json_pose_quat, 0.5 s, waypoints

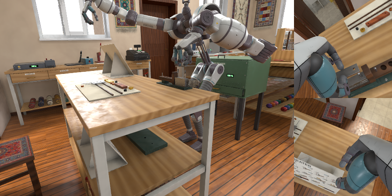R 853 -383 1299, -51 19 -84, 86 11 -50, 30, tips 21 33 153, 30 83 154, 6 83 154. L 575 553 938, 0 -2 -100, -99 -16 0, 8, tips 24 -37 134, 27 -75 135, 9 -55 78. Camera 1108 1272 1034, -39 -88 -29, -91 42 -4
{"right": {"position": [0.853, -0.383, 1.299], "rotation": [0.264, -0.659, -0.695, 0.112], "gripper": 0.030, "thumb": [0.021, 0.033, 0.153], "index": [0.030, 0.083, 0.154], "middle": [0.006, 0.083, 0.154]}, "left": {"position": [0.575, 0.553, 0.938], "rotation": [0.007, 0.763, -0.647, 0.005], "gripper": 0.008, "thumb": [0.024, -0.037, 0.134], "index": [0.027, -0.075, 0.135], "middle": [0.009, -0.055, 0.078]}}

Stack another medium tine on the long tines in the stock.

{"right": {"gripper": 0.029}, "left": {"position": [0.577, 0.553, 0.932], "rotation": [0.025, 0.770, -0.637, 0.026], "gripper": 0.000, "thumb": [0.026, -0.047, 0.130], "index": [0.028, -0.067, 0.132]}}
